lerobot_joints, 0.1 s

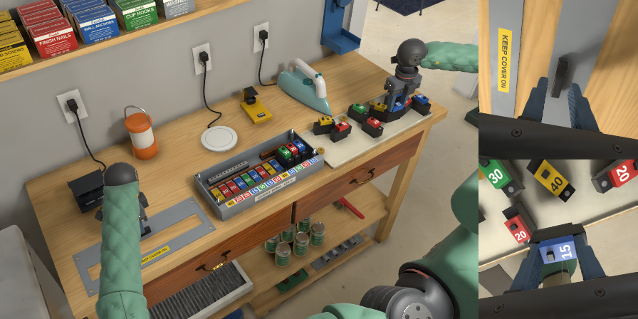R joints 119 69 -102 124 -73 97 -114, 596 -355 126, 0 0 -100, -20 -98 0, 41. L joints 126 73 -123 99 -80 90 -69, 713 587 54, 0 0 -100, 100 -4 0, 28. Torso joints 511. Base. Camera -67 719 1066, 59 -37 -72, -56 -83 -3
{"right_j1.pos": 119.4, "right_j2.pos": 69.4, "right_j3.pos": -102.1, "right_j4.pos": 123.5, "right_j5.pos": -73.0, "right_j6.pos": 96.9, "right_j7.pos": -114.3, "right_grip.pos": 37, "left_j1.pos": 126.2, "left_j2.pos": 73.2, "left_j3.pos": -122.6, "left_j4.pos": 99.4, "left_j5.pos": -80.0, "left_j6.pos": 90.3, "left_j7.pos": -68.7, "left_grip.pos": 25, "t1.pos": 510.9, "forward.pos": 0.0, "left.pos": 0.0, "turn_left.pos": 0.0}

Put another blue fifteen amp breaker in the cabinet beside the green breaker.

{"right_j1.pos": 120.4, "right_j2.pos": 64.7, "right_j3.pos": -100.1, "right_j4.pos": 121.7, "right_j5.pos": -69.9, "right_j6.pos": 97.7, "right_j7.pos": -104.6, "right_grip.pos": 29, "left_j1.pos": 126.1, "left_j2.pos": 73.1, "left_j3.pos": -122.6, "left_j4.pos": 99.3, "left_j5.pos": -79.9, "left_j6.pos": 90.3, "left_j7.pos": -68.7, "left_grip.pos": 25, "t1.pos": 511.1, "forward.pos": 0.1, "left.pos": 0.1, "turn_left.pos": 0.0}
